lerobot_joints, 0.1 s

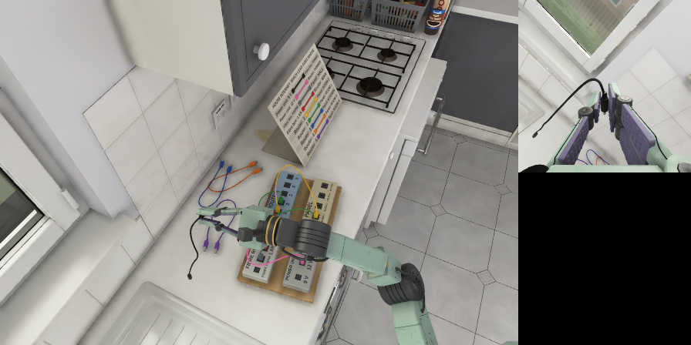R joints 66 100 -42 86 -113 61 -22, 856 -225 448, 99 0 -13, 9 -72 69, 11. Torso joints 612. Base. Camera 549 157 1197, 25 -56 -79, -94 -33 -6
{"j1.pos": 66.3, "j2.pos": 100.4, "j3.pos": -42.2, "j4.pos": 86.0, "j5.pos": -112.5, "j6.pos": 61.0, "j7.pos": -21.9, "grip.pos": 9, "t1.pos": 611.6, "forward.pos": 0.0, "left.pos": 0.0, "turn_left.pos": 0.0}

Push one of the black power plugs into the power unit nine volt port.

{"j1.pos": 71.4, "j2.pos": 93.0, "j3.pos": -44.9, "j4.pos": 98.1, "j5.pos": -117.9, "j6.pos": 54.2, "j7.pos": -26.6, "grip.pos": 0, "t1.pos": 611.3, "forward.pos": 0.1, "left.pos": -0.1, "turn_left.pos": 0.0}
